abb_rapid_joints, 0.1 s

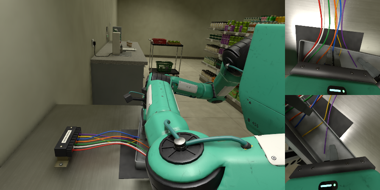R joints -31 44 27 135 -115 84 -28, 355 -390 21, 32 31 -90, 70 -71 1, 0. L joints 73 -18 -92 85 -118 93 92, 404 -267 54, 19 -3 -98, -19 -98 -1, 3. Torso joints 650. Camera 536 276 441, -20 -91 -37, -98 19 6
T_ROB_R: MoveAbsJ [-31.1,44.3,26.8,134.9,-114.8,84.1,-27.7], vmax, fine, tool0;
T_ROB_R: g_MoveTo 0.0;
T_ROB_L: MoveAbsJ [72.9,-18.3,-91.5,84.7,-117.9,93.0,91.6], vmax, fine, tool0;
T_ROB_L: g_MoveTo 3.1;
Set_torso [649.6];

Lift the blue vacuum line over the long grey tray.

T_ROB_R: MoveAbsJ [-31.1,44.2,26.0,134.5,-114.9,84.1,-27.7], vmax, fine, tool0;
T_ROB_R: g_MoveTo 0.4;
T_ROB_L: MoveAbsJ [73.0,-18.5,-91.5,85.1,-118.5,93.0,92.5], vmax, fine, tool0;
T_ROB_L: g_MoveTo 0.4;
